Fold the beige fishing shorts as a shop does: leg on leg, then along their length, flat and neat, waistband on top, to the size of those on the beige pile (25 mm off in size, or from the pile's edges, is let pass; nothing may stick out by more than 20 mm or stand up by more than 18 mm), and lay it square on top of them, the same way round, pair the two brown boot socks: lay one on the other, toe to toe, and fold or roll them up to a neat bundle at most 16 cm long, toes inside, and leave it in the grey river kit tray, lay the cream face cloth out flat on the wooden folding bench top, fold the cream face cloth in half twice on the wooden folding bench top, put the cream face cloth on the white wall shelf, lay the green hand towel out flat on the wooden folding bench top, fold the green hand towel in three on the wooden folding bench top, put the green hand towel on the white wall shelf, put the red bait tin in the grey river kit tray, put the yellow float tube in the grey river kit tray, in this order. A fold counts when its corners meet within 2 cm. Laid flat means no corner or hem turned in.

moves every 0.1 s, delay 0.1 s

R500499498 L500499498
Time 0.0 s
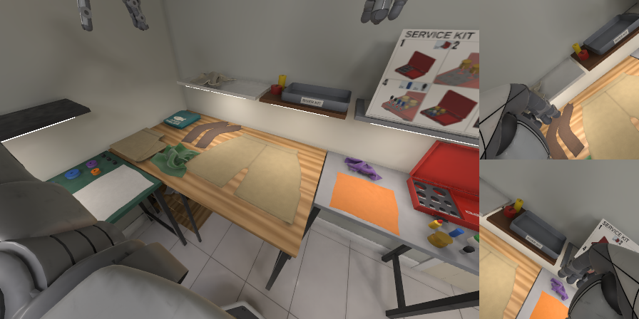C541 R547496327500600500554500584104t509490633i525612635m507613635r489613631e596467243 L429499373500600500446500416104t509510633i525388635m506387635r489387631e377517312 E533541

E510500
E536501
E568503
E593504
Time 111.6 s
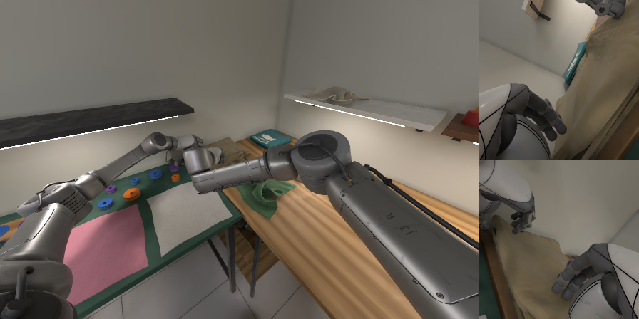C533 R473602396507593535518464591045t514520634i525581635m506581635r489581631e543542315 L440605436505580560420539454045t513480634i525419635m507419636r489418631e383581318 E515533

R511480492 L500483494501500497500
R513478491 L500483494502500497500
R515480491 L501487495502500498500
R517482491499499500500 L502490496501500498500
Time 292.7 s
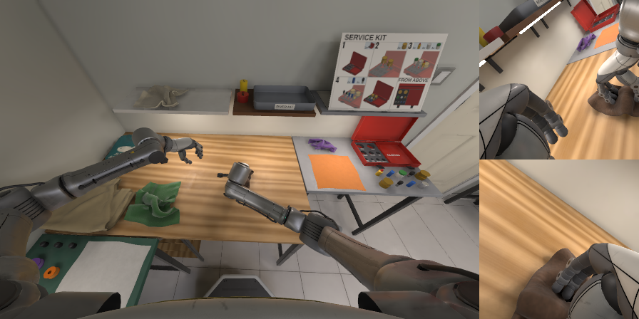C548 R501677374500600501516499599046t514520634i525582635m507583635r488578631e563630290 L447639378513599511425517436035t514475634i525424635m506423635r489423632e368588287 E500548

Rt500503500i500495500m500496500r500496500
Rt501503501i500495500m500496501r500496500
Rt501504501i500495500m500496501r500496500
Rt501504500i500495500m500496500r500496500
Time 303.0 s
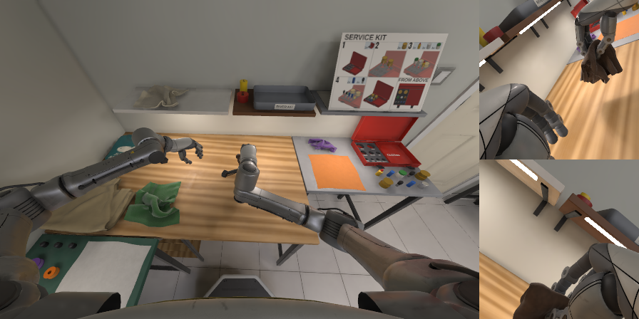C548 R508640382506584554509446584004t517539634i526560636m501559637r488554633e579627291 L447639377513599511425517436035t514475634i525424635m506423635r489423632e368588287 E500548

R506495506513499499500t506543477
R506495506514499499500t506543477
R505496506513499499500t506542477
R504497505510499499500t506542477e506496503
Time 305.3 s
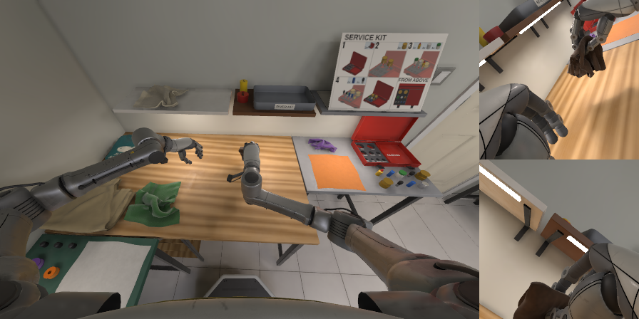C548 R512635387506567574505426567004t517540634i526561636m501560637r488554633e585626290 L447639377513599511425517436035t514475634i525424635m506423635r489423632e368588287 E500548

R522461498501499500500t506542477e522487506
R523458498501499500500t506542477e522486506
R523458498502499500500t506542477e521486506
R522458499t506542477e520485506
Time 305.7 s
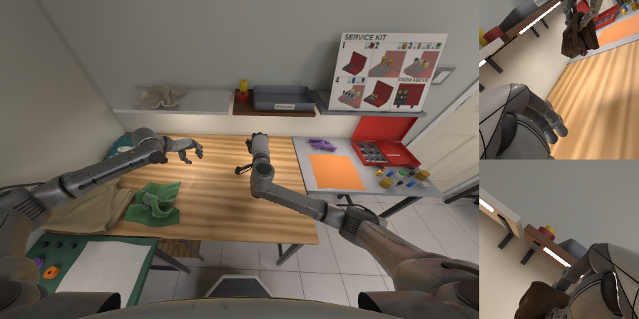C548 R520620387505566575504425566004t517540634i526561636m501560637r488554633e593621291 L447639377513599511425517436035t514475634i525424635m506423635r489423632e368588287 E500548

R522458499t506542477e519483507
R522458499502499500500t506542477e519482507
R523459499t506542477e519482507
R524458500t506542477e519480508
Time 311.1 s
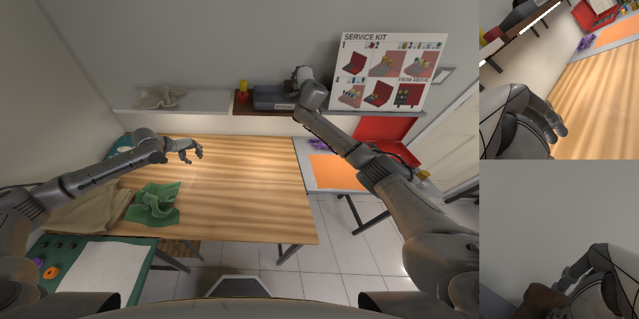C548 R565580444504564577503423564004t517540634i526561636m501560637r488554633e602590313 L447639377513599511425517436035t514475634i525424635m506423635r489423632e367588286 E500548

R500506487499500500500t506542477e503505495
R500505487499500500500t506542477
R499504488498500500500t506542477
R500503487498500500500t506542477
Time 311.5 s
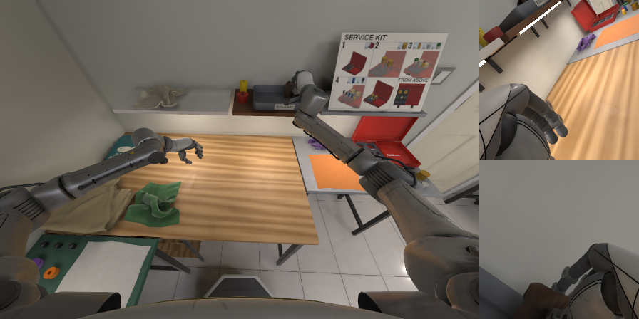C548 R565583439503566575503425566004t517540634i526561636m501560637r488554633e604593310 L447639377513599511425517436035t514475634i525424635m506423635r489423632e368588286 E500548

R500503487498500500500t506542477
R499502489t506542477
R499501491499500500500t506542477
R500500494t506542477
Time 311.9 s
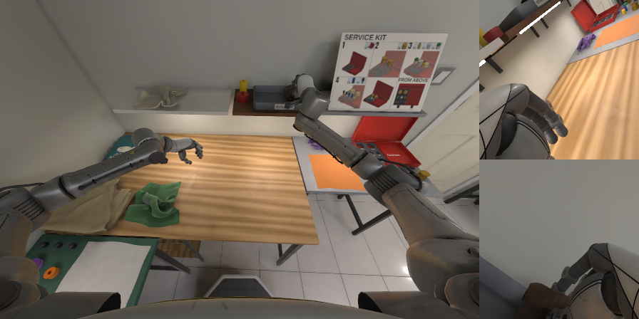C548 R564585435503568574503426568004t517540634i526561636m501560637r488554633e607594308 L447639377513599511425517436035t514475634i525424635m506423635r489423632e368588286 E500548

Rt506542477
Rt506542477
Rt506542477
Rt506542478
R501498499499500500500t504532485i496481491m505488493r500503500
R501497499498500500500t499506497i498501498m505505498r500514501
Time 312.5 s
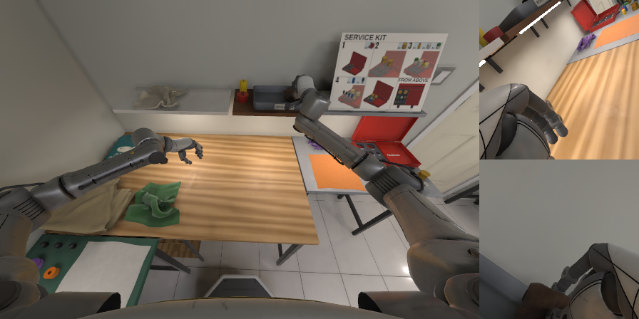C548 R564585434503568573503427568004t517540634i526561636m501560637r488554633e608594307 L447639377513599511425517436035t514475634i525424635m506423635r489423632e368588286 E500548

R500497499498500500500t497483500i499518499m504519498r500524499
R500498499498500500500t496477500i499522499r501524498
R500497499498500500500t496476500i499521499m501519498r501515498
R500497499498500500500t498489500i500509500m500508499r500507499
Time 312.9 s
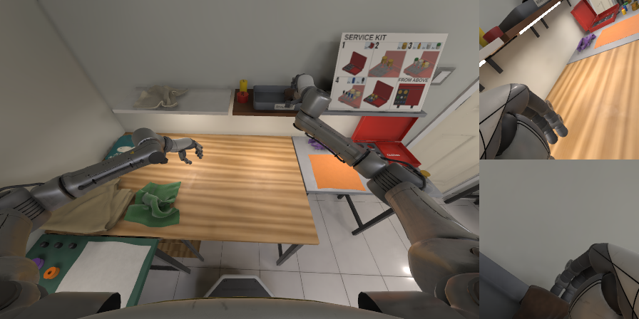C548 R564585434503571571503429571039t514523634i525579635m506578635r488579632e608592308 L447639377513599511425517436035t514475634i525424635m506423635r489423632e368588286 E500548

R500497498498500500500t500498500i500501501m500503500
R501497498498500500500t500502501r500501500
R501497499497500501500
Ri500499500
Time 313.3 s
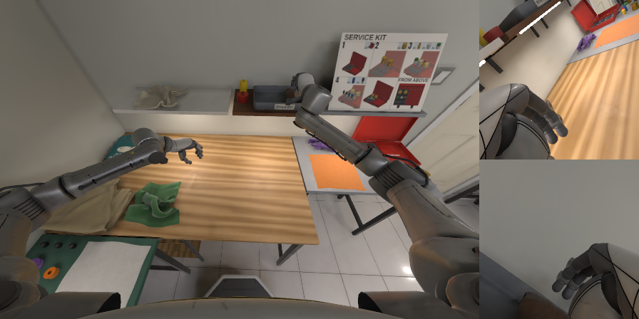C548 R564584434503573568503431573050t513518634i525584636m506583635r489583631e609590309 L447639377513599511425517436035t514475634i525424635m506423635r489423632e368588286 E500548

R500498499498500500500t500501500
hold
hold
hold
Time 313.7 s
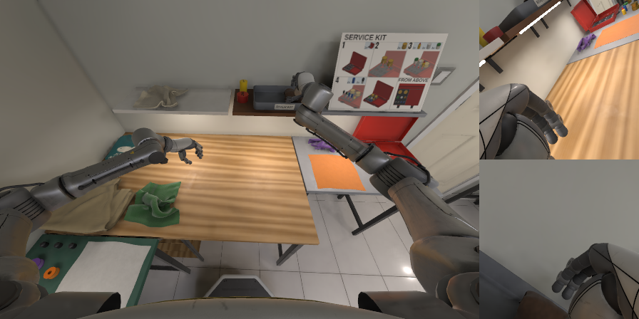C548 R564584434503575567503433575048t513519634i525583636m506583635r489583631e609588310 L447639377513599511425517436035t514475634i525424635m506423635r489423632e368588286 E500548

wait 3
R500498497
R500497495499500500500
R500496494498500500500
R500495493497500500500
R500494492497500500500
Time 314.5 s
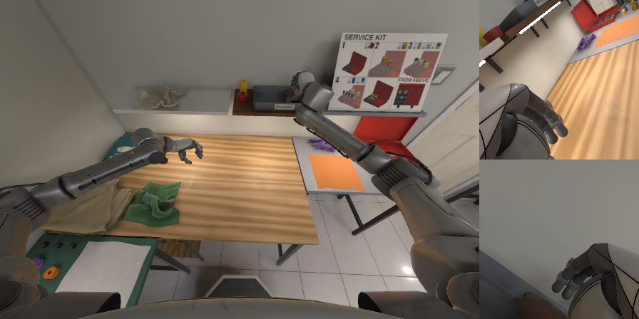C548 R564583432503576566503434575048t513519634i525583636m506583635r489583631e610588310 L447639377513599511425517436035t514475634i525424635m506423635r489423632e368588286 E500548

R500493492497500500500
R500492492497500500500
R500492492497500500500
R500491492496500501500
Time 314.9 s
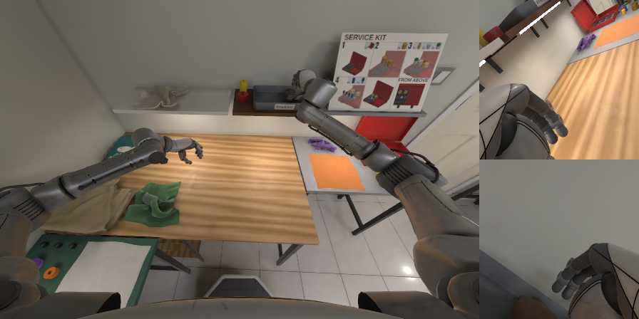C548 R564581430503578562503438578048t513519634i525583636m506583635r489583631e612585310 L447639377513599511425517436035t514475634i525424635m506423635r489423632e368588286 E500548

R500489492496500500500
R500487492496500500500
R500487492496500500500
R500486492496500500500
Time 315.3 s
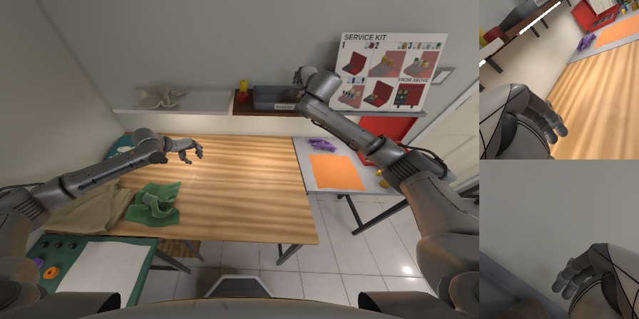C548 R564577426502582558503442581048t513519634i525583636m506583635r489583631e614581310 L447639377513599511425517436035t514475634i525424635m506423635r489423632e368588286 E500548

R499485491496500500500e502485505
R499483491495500500500e502482506
R500481491493500500500e501479507
R500479491493500501500
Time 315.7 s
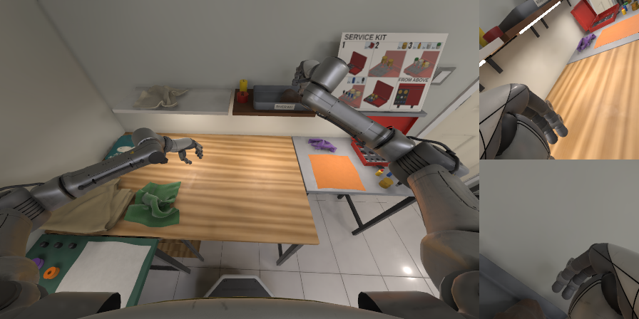C548 R563571423502585553503447585048t513519634i525583636m506583635r489583631e615575312 L447639377513599511425517436035t514475634i525424635m506423635r489423632e367588286 E500548

R500478491493500501500
R499481492494500500500
R500485494496500500500
R500491496498500500500
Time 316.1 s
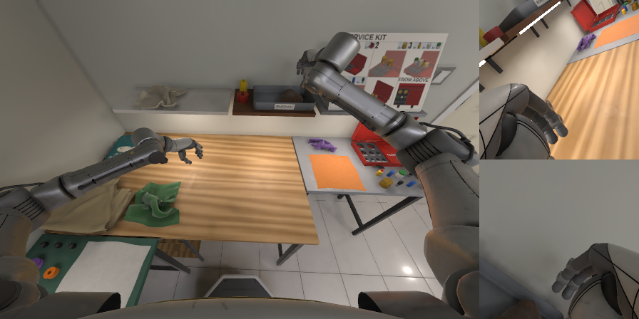C548 R563563420502590544504456590048t513519634i525583636m506583635r489583631e616567314 L447639377513599511425517436035t514475634i525424635m506423635r489423632e367588286 E500548

hold
hold
hold
hold
R499499498500501500500t500502500i500498500m500499500r500499500 L497490501501498500500t500498500i500501500m500502500r500503500
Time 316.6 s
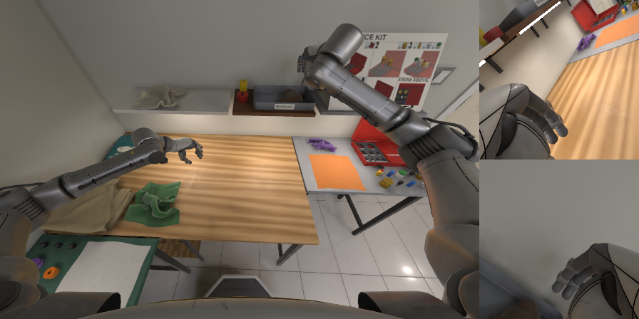C548 R563561419502591542504458590048t513519634i525583636m506583635r489583631e616565314 L447639377513599511425517436035t514475634i525424635m506423635r489423632e367588286 E500548

R497499497499502500500t500501500i500499500r500496500 L493480504501495499500t500496500i500502500m500501500
R494498496499504500500t501512498i500494499m500497500 L489469508502491498500t501484496i499508498m500504498
R491498495499504500500t500502500i500498500m500499500r500499500 L485462511502488498500t500499500i500502500m500502500
R490498495499504500500t500501500r500499500 L483459512502487498500
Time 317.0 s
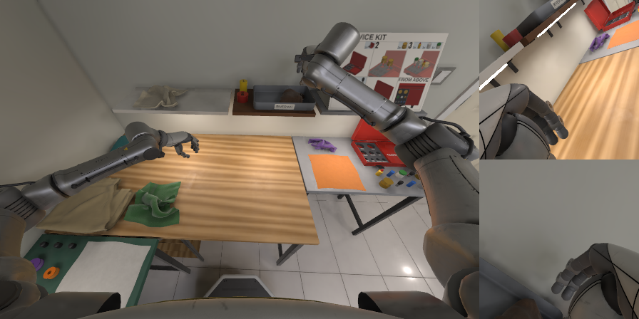C548 R561561418503591541508458591039t514525634i525579635m506581635r489580631e614565315 L443630380514598514432520430022t516466633i524429634m506426634r489426632e366586285 E500548

R491498495499505500500t501513497i499492499m500495499 L483458512503488498500
R491499495499505500500t500499500i500499500m500498500 L482459513503488498500
R490499495499504500500 L482460513503487499500
R490498495499504500500 L481460513502487499500e497483506
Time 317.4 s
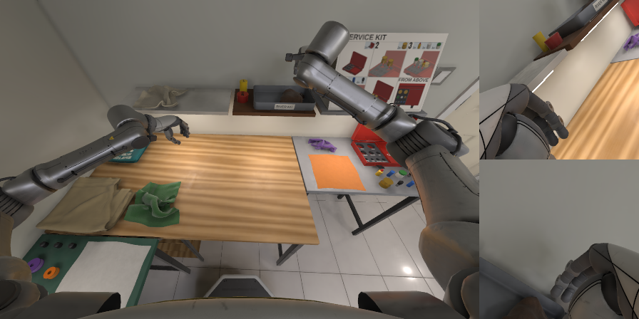C548 R557561417506592540513460591032t515529633i524576635m506578635r489579631e610565318 L435612386514597520446524419029t515472634i525427635m506427635r489426632e363581285 E500548

R490498495498505500500 L480459514501488499500e498482508
R490498494498506500500 L479458515501488500500e500482510
R489498495499506500500 L480458515501488500500
R488498495499505500500 L479459514501488501500
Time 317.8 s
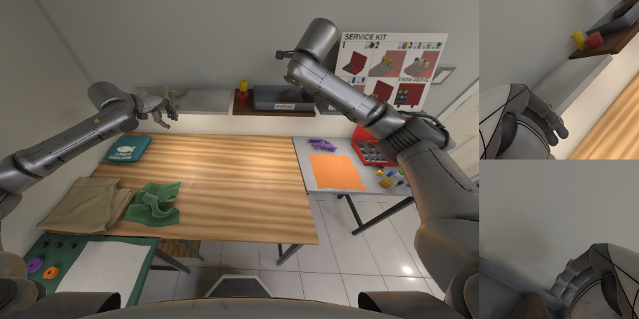C548 R553561415508592537521462590039t514523634i525578635m506579635r489579631e606564321 L426595393511597524462526411029t515472634i525427635m506427635r489426632e362574287 E500548

R489498495499506500500 L478460515501488501500
R489498494499506501500 L477462516501488500500
R488498494499506501500 L475465517501489500500
R488499495499506500500e484495508 L474470518500489500500
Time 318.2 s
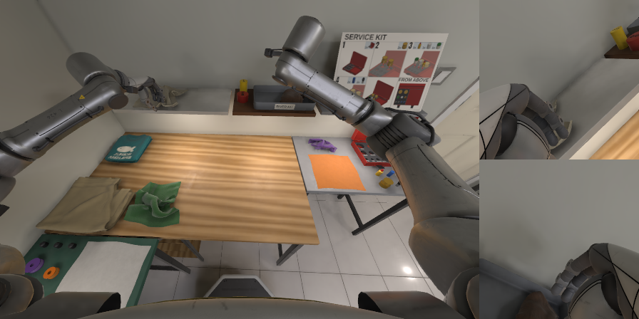C548 R548560413511593535528463589039t514523634i525578635m506579635r489579631e600564324 L416579400507596526478527406029t515472634i525427635m506427635r489426632e362566291 E500548

R487499495499506500500 L473474519499489501500
R486498494499506500500 L471478520498489501500
R486499494499507500500 L469481522497490501500
R485499494499508500500 L466484524496491501500
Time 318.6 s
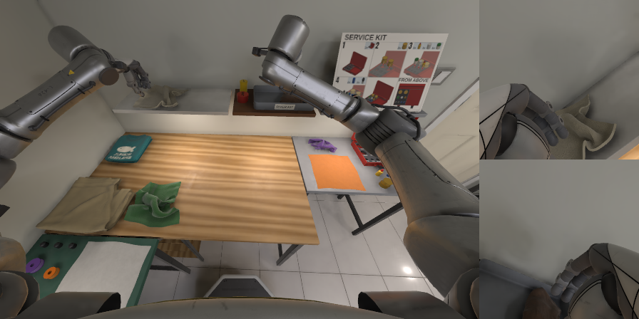C548 R542560411514593533537464586039t514523634i525578635m506579635r489579631e593562327 L403569409503597524493524403029t515472634i525427635m506427635r489426632e365560296 E500548

R485499494499508500500 L465487524495492501500
R488499494499506500500 L470491520496493501500
R492499495499504500500 L478494514498495501500
R497499496500502500500 L490497506
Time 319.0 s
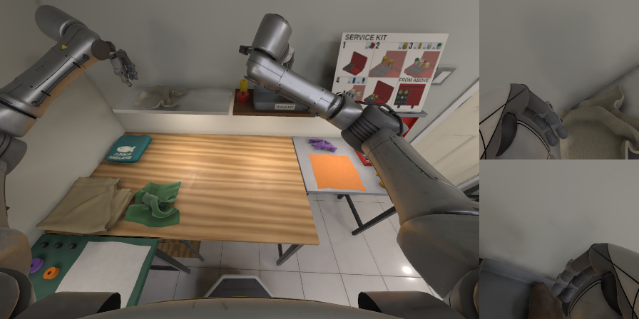C548 R536560409517594530545466582039t514523634i525578635m506579635r489579631e585562330 L389565418500599517504517402029t515472634i525427635m506427635r489426632e371553303 E500548

L498498501500499501500
hold
hold
R501499499
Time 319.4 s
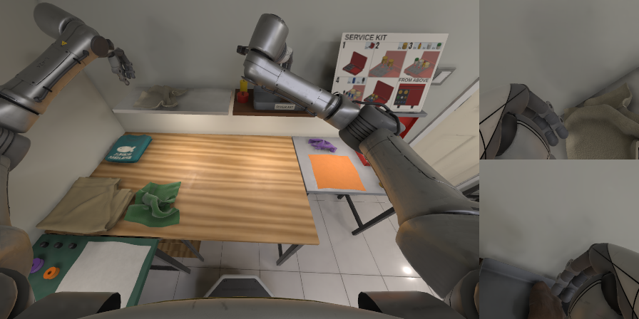C548 R535560409517594530546466582039t514523634i525578635m506579635r489579631e583562331 L387564420500599517506517402029t515472634i525427635m506427635r489426632e372552305 E500548

hold
L502499498
L503498498
hold
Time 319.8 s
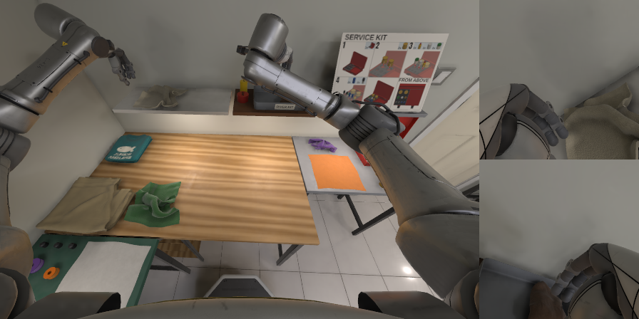C548 R535560409517594530546466582039t514523634i525578635m506579635r489579631e583561331 L388565420499599517505517402029t515472634i525427635m506427635r489426632e372552305 E500548

hold
L502499499
hold
R499499498500499500500t500502500i500498500m500498500r500498500
R495499495501496500500t501509499i500495500
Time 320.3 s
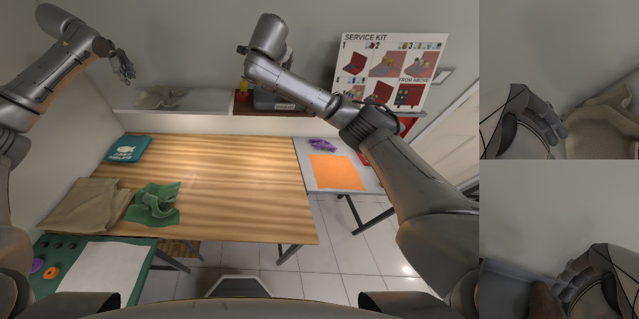C548 R535560409517594530546466582039t514523634i525578635m506579635r489579631e583561331 L388565420499599517505517402029t515472634i525427635m506427635r489426632e373552305 E500548

R488499493502492500500t500501500i500499500m500499500r500499500
R483499491503488500500t500504499i500497499m500499500r500499500 L501499499499501501500
R478499490503486500500t499497500i500501500e505503498 L500500499
R477500490503485500500 L500501499
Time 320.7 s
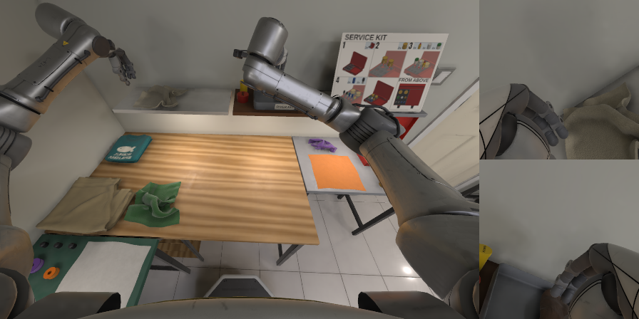C548 R529560406513593535534463586032t515528633i525575635m506577635r489577631e584563330 L388565420499599516504516401029t515472634i525427635m506427635r489426632e373552306 E500548

R475500491504485499500 L499502500
R474500492504485499500 L499502500499501500500
R473500493503485500500 L499502500
R472499494503485500500 L499502500499501501500
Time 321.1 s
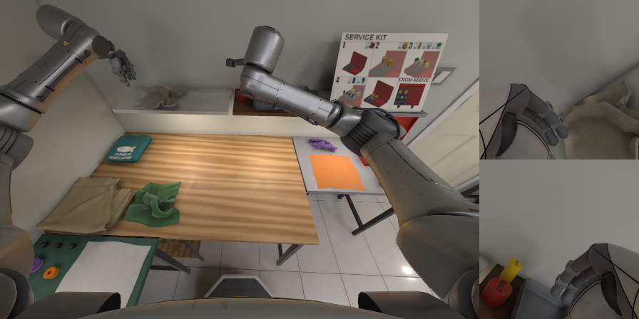C548 R517560404506591542514458589035t514525634i525576635m506576635r489577631e585564330 L387566421499599515504515401029t515472634i525427635m506427635r489426632e373552306 E500548

R471499495503485500500 L499503500
R471499496504484500500e496501501 L499504500499501501500
R470500498503484501500e496501501 L498505501
R468501499503485501500e494502501 L498504501499502501500
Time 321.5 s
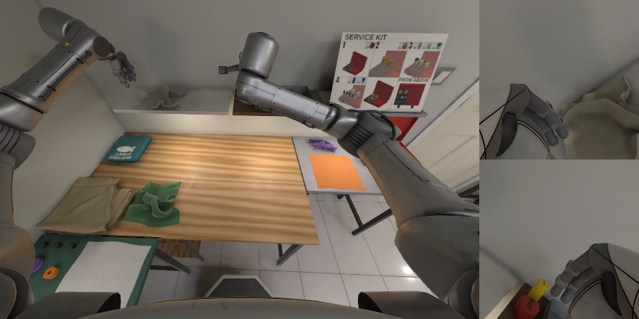C548 R504560402497589546494454588035t514525634i525576635m506576635r489577631e583565330 L386568421498599513502514401029t515472634i525427635m506427635r489426632e374552307 E500548

R466503499503485501500 L497505501499502502500
R464506500502484502500 L495507501499502502500
R462509500502484502500 L494508501498502502500
R461510501502485502500 L493508502
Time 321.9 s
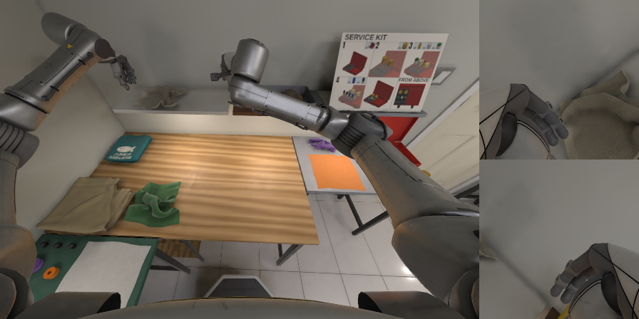C548 R488562403486587547475451583035t514525634i525576635m506576635r489577631e580566331 L384571422496599512499512401029t515472634i525427635m506427635r489426632e375553308 E500548

R460511501502485501500 L494508502499502502500
R460512501503484501500e481505502 L495510502499502502500
R462512502503486502500e481504502 L496510502499502502500
R463512503502488502500 L496510503498502502500
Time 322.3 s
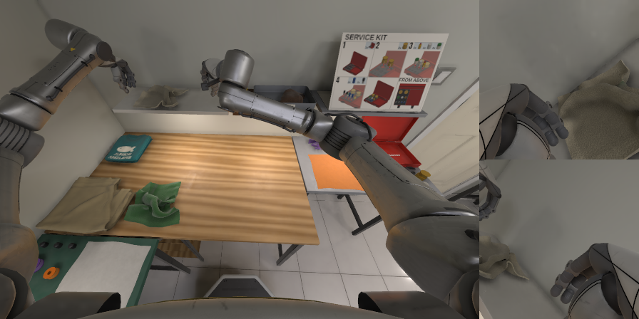C548 R468568404474585545456448573035t514525634i525576635m506576635r489577631e570569332 L380576424494599509496509401029t515472634i525427635m506427635r489426632e377554309 E500548

R463513506501490502500 L496509503
R463514509501492502500 L497510503499501502500
R464515511501493501500 L497511503499501502500
R464516513501493501500 L498511504499501502500
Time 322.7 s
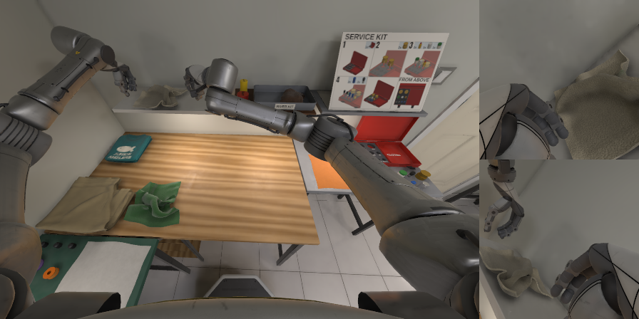C548 R453573407468585542448447567035t514525634i525576635m506576635r489577631e562570332 L378581426492599507494507400029t515472634i525427635m506427635r489426632e379554311 E500548

R469515513501494501500 L498510504499501502500
R477512511501496501500 L499508502
R487507507501498501500 L501505500500501501500
R496502502
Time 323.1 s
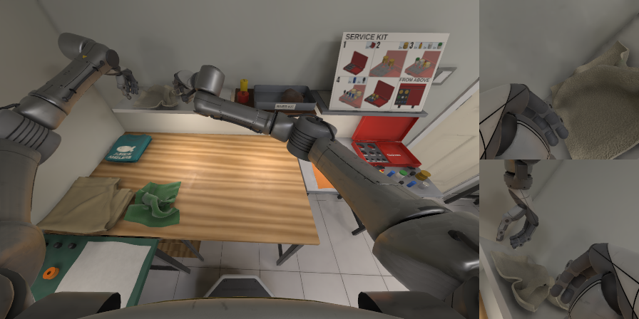C548 R440580412464584540443446562035t514525634i525576635m506576635r489577631e549569331 L377585428490599506492505400029t515472634i525427635m506427635r489426632e382555313 E500548

hold
R502499499500500501500
hold
R501499499 L501499499
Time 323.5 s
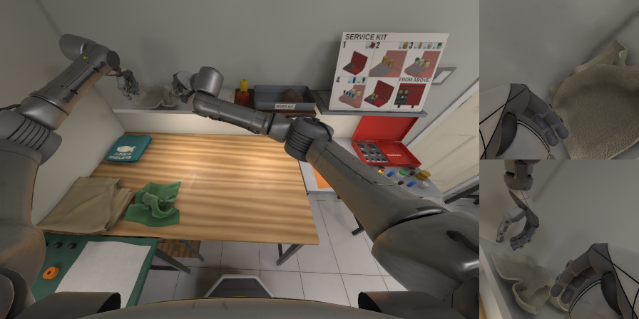C548 R440580413463584540443446562035t514525634i525576635m506576635r489577631e547570331 L377585428490599506491505401029t515472634i525427635m506427635r489426632e382555313 E500548

hold
hold
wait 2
R503499498 L502498497
hold
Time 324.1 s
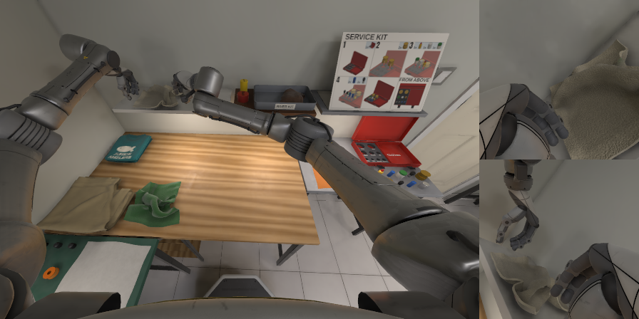C548 R440580413463584540443445562035t514525634i525576635m506576635r489577631e547570331 L377585428490599506492505400029t515472634i525427635m506427635r489426632e382555313 E500548

R502499499 L501498497
hold
hold
R496500502 L502499499
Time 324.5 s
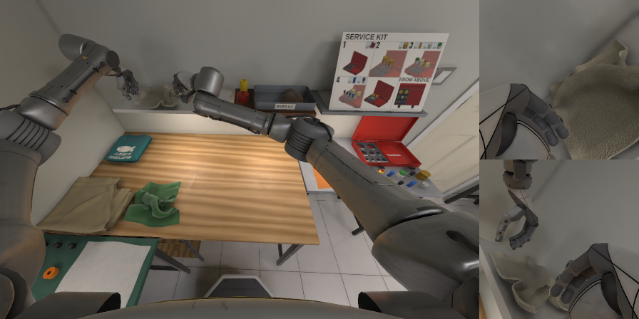C548 R440580413463584540443445562035t514525634i525576635m506576635r489577631e547570331 L377585428490599506492505400029t515472634i525427635m506427635r489426632e381555313 E500548

R491500507 L502501500499500500500
R485502513 L501503500
R482503516 L500504501
R482504515 L500505501
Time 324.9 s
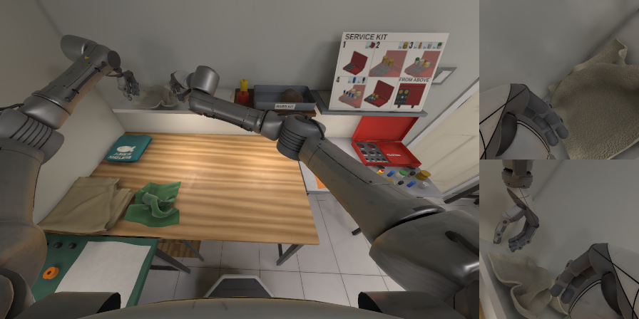C548 R435581418463584540443446562035t514525634i525576635m506576635r489577631e541568331 L377586428490599505492504400029t515472634i525427635m506427635r489426632e382555314 E500548

R485504513 L501505500
R489504510 L501505499499500500500
R492505507e471486492 L501505499
R495506504e475488493 L502506499
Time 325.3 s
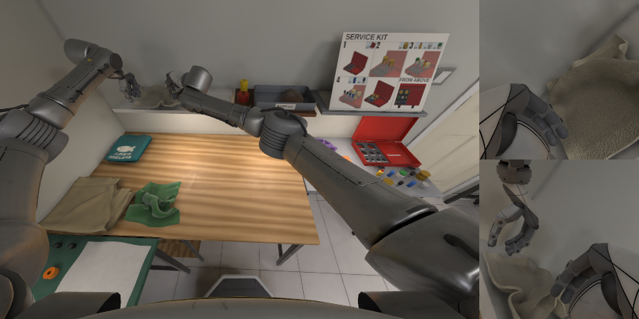C548 R428584424463584540443446562035t514525634i525576635m506576635r489577631e528563328 L377589429490599504491503400029t515472634i525427635m506427635r489426632e384556315 E500548

R498505503e478492492 L502507499
R498508500e480496492 L502507499499500500500
R499509500e481496491 L502507499
R500510498 L502507499
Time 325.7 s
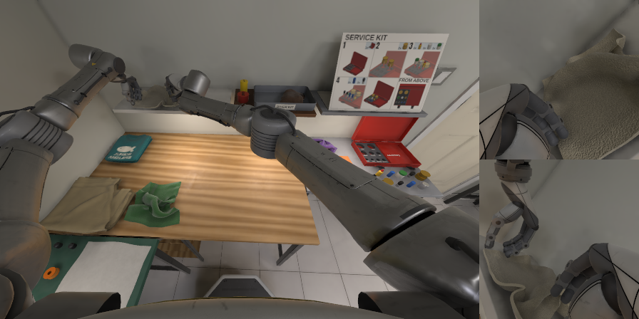C548 R426588427463584540443446562035t514525634i525576635m506576635r489577631e519559325 L377593430491600503491502400029t515472634i525427635m506427635r489426632e386557316 E500548

R501509497 L502508498500500501500
R502508496 L502506498
R503506495 L502505498499500500500
hold
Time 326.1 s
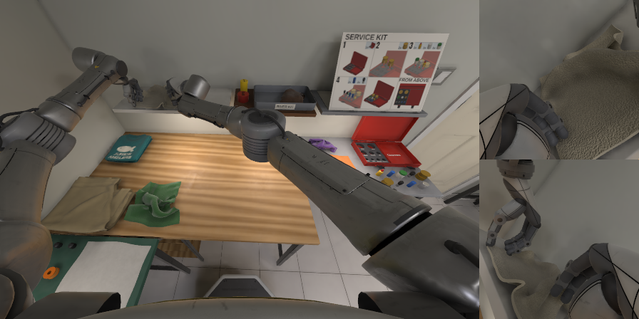C548 R425591428463584540443445562035t514525634i525576635m506576635r489577631e515560323 L377595430490599503491503400029t515472634i525427635m506427635r489426632e386558316 E500548

L502505498t500501500
Li500499501
hold
Rt500500501
hold
R504498496t499495500i500505500m500504500r500505500 Li501498500
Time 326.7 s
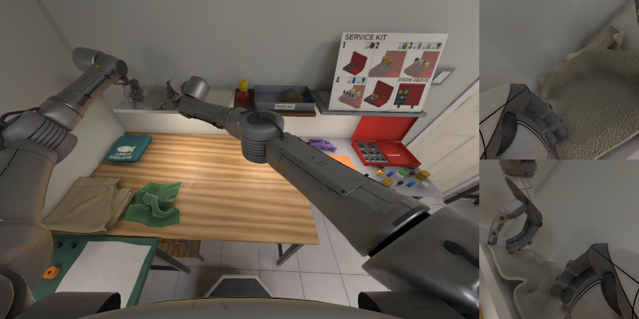C548 R425592428463584540443445562035t514525634i525576635m506576635r489577631e514560323 L377595431490599503491502400029t515472634i524427635m506427635r489426632e387558317 E500548

R505497494t498490500i500508500m500508500r500508500e511499506
R507495493t498487499i500511500m500510500r500511500e518499509 L501504497
R508494491500501500500i500509500m500510500r500509500e521500510 Li501498501
R507493490t499494500i500506500e519502507 L501503498t500501501
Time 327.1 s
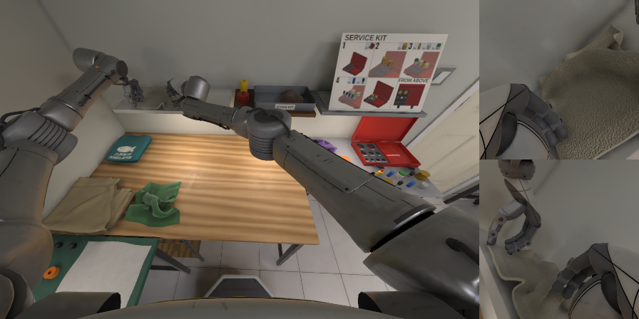C548 R426591427464584540444446562054t513515634i525585635m506585635r489586631e519560325 L377595430490599503491502400029t515472634i525427635m506427635r489426632e387558317 E500548

R506494490t500498500e514502505 L501502498
R505496491e510502503 L501502497
R504498492500501500500t500501500e505502502 L501502497i501497501
R502499492
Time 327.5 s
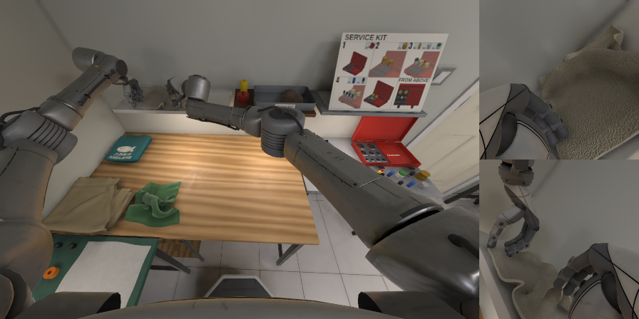C548 R428589424464584541444445563062t512512634i525589635m506590635r489590631e527561329 L377595430490599503491502400029t515472635i525427635m506427635r489426632e387558317 E500548

R501500493
R501502493
R501504494500501500500
R500505494
